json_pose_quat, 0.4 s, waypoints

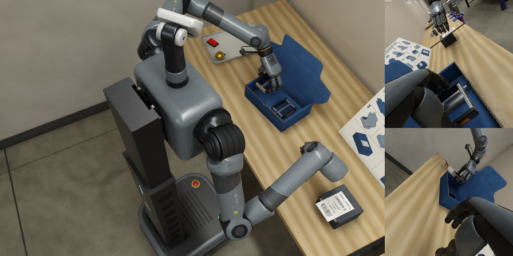R 392 -321 951, 16 3 -99, 36 93 9, 50, tips 17 14 124, 27 80 125, 6 80 125, -16 80 121. L 523 71 924, -1 -1 -100, -4 100 -1, 66, tips 16 -5 124, 27 -88 125, 6 -88 125, -14 -43 57. Base. Camera -283 -661 2219, 27 47 -84, 83 -55 -5
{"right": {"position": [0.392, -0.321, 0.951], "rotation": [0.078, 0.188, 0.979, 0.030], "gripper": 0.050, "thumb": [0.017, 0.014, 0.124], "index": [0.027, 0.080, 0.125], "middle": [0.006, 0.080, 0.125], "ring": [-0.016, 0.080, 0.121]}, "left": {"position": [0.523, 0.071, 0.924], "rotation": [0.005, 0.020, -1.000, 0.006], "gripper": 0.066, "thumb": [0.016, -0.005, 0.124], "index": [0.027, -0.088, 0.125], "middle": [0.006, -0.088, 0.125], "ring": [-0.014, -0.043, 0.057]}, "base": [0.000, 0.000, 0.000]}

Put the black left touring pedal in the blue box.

{"right": {"thumb": [0.017, 0.013, 0.124]}, "left": {"position": [0.524, 0.071, 0.888], "rotation": [0.005, 0.021, -1.000, 0.007], "gripper": 0.052, "thumb": [0.018, -0.029, 0.122], "index": [0.026, -0.076, 0.124], "middle": [0.006, -0.074, 0.122]}}
